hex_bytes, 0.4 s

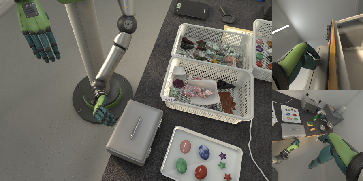R -270 469 486, 0 100 0, 43 0 -90, 96, tips 15 -12 123, 21 106 124, 4 106 125, -13 107 122, -28 104 102. L -112 867 393, 73 18 -66, 54 45 71, 4, tips 11 -38 123, 17 -53 124, 4 -60 125, -12 -52 122, -27 -54 109. Camera 896, 0 84 55, 100 0 0

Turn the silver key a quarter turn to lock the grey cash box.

7FF80080080080080100080080080080080080080080080080080080080080080084E7245AD7F28058199D681E8BB81182E7318148017858007FF7257FF803736800
